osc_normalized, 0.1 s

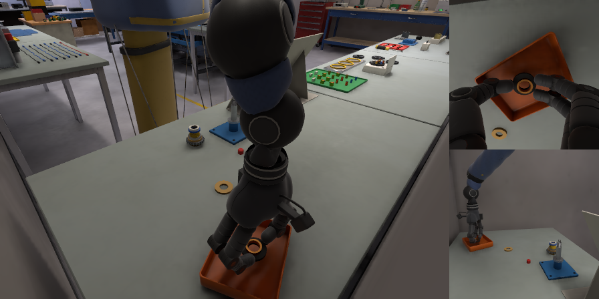R 721 -867 30, -1 1 -100, -54 -84 0, 35, tips 0 -30 159, 15 27 160, -15 28 160. Base. Camera 772 -1141 425, -31 77 -55, 93 38 0

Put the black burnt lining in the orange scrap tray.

[-0.001, -0.001, -0.036, 0.000, 0.000, 0.000, 0.74, 0.000, 0.000, 0.000, 0.000, 0.000, 0.000, 0.000, 0.000, 0.000, 0.000, 0.000, 0.000]
